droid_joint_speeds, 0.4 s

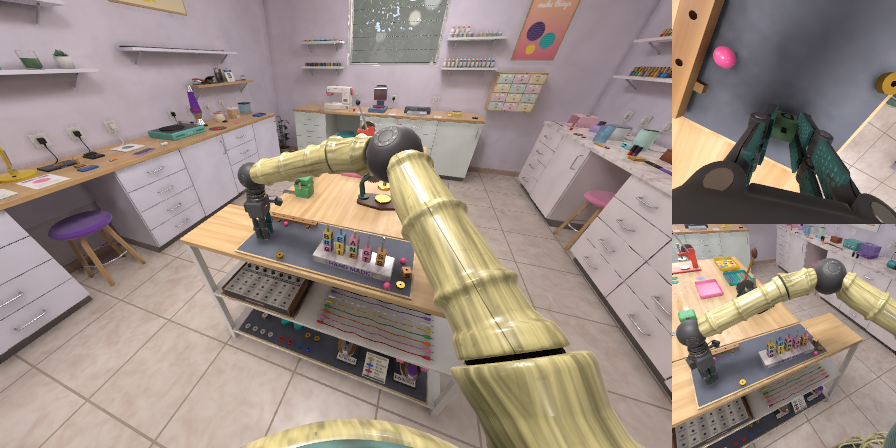R joints 110 5 56 69 -58 -70 -21, 869 110 43, -1 0 -100, -96 29 1, 27. Torso joints 494. Base. Head -12 36. Camera 136 -18 579, 79 -17 -59, -21 -98 0

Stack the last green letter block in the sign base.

[0.19, 0.15, 0.00, 0.23, 0.05, -0.04, 0.13, 1.00, -0.001, 0.000, 0.000, 0.000, 0.00, 0.00]
